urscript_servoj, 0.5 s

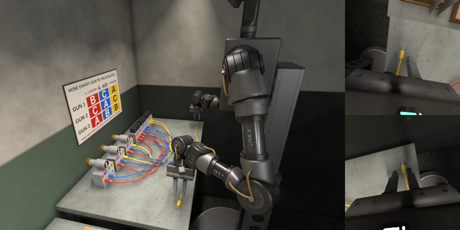R joints -16 22 2 118 18 -102 73, 314 -453 914, 3 -31 -95, -100 -7 -1, 25. L joints -18 26 -21 128 3 -110 116, 260 327 914, -1 31 -95, 100 1 0, 25. Torso joints 937. Base. Camera 118 874 1512, 27 -88 -39, -96 -28 -2
servoj([-0.2827, 0.3809, 0.0323, 2.0582, 0.3152, -1.7743, 1.2737]) # right
rq_move(198) # right
servoj([-0.3087, 0.4594, -0.3688, 2.2297, 0.0470, -1.9139, 2.0246]) # left
rq_move(198) # left
set_torso([0.937])
set_base([0.000, 0.000, 0.0000])

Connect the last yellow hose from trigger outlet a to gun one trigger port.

servoj([-0.2823, 0.3425, 0.0220, 1.9289, 0.3225, -1.6415, 1.2670]) # right
servoj([-0.3098, 0.4616, -0.4015, 2.0969, 0.0343, -1.7790, 2.0656]) # left
set_base([0.000, 0.000, 0.0003])
